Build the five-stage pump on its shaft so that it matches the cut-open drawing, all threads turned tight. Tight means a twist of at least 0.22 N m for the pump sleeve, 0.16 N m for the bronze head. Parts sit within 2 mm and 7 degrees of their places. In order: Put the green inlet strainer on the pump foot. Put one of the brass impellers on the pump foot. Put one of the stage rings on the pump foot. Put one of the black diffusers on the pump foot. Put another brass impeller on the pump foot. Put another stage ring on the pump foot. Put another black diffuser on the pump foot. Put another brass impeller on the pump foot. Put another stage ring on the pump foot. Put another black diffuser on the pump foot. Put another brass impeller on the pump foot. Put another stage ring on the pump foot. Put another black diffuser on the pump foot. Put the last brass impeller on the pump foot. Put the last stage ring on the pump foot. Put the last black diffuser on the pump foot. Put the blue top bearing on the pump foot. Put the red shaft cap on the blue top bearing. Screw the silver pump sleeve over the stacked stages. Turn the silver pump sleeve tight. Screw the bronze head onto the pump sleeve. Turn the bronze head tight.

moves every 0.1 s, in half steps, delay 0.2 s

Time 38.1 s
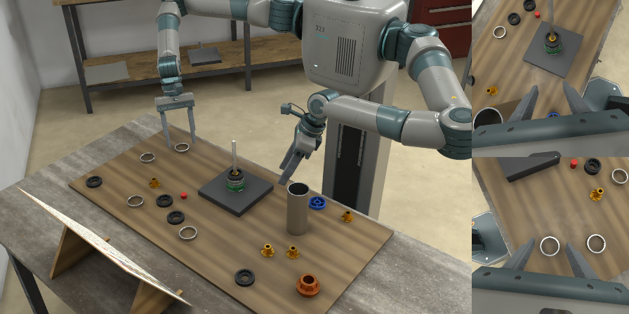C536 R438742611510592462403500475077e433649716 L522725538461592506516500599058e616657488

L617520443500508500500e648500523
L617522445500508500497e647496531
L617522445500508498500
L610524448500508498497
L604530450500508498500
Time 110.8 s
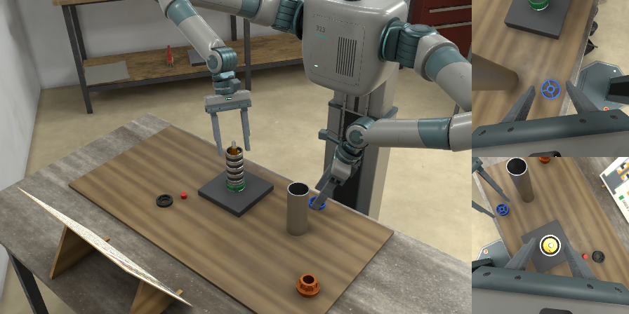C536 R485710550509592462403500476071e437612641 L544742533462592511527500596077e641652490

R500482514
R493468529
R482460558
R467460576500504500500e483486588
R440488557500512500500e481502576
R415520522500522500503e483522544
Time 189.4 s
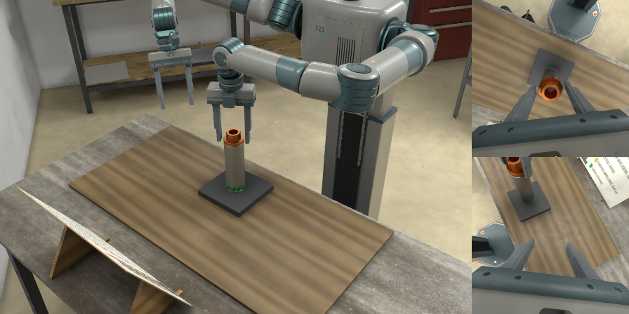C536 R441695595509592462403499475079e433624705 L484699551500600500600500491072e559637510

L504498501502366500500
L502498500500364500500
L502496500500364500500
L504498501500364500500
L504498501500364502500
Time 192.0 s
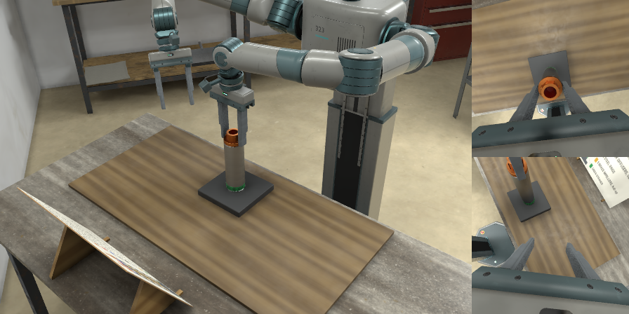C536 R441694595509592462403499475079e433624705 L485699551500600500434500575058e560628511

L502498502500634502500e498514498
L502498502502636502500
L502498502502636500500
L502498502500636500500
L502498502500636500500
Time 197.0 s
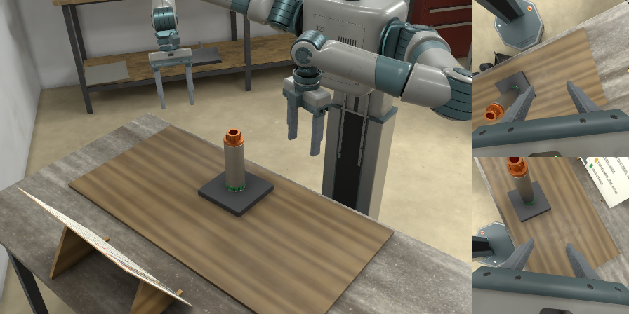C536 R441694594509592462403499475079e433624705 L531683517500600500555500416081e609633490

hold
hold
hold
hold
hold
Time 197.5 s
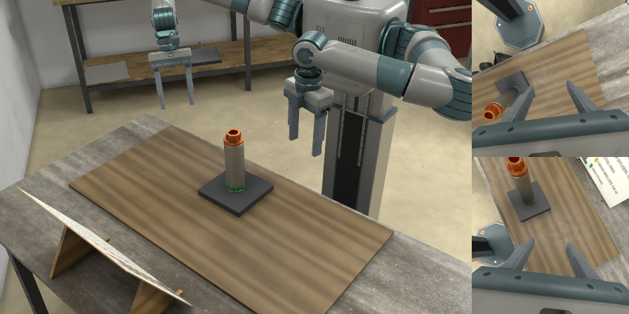C536 R441694595509592462403499475079e433624705 L531683517500600500555500417081e611633490

hold
hold
hold
hold
hold
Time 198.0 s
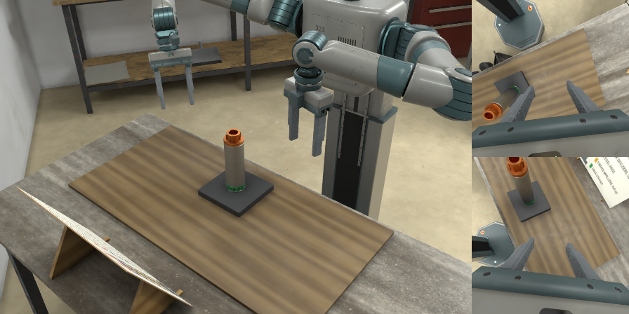C536 R441694594509592462403499475079e433624705 L531683517500600500555500417081e611633490

done
